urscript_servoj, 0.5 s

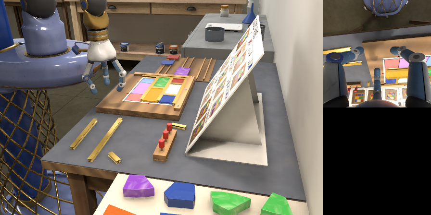R joints 29 18 5 142 -3 17 -75, 335 -118 69, 5 -1 -100, 58 81 2, 70, tips 0 -43 145, 37 22 146, -37 22 146. Torso joints 586. Base. Camera 739 -929 435, -24 86 -45, 97 26 -2
servoj([0.4999, 0.3159, 0.0912, 2.4723, -0.0548, 0.3017, -1.3113])
rq_move(130)
set_thumb([0.000, -0.043, 0.145])
set_index([0.037, 0.022, 0.146])
set_middle([-0.037, 0.022, 0.146])
set_torso([0.586])
set_base([0.000, 0.000, 0.0000])

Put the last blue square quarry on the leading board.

servoj([-0.0878, 0.3472, -0.0295, 2.4202, -0.0236, 0.3407, -0.5951])
rq_move(129)
set_thumb([0.000, -0.043, 0.146])
set_middle([-0.037, 0.022, 0.145])
set_base([0.000, 0.000, -0.0002])
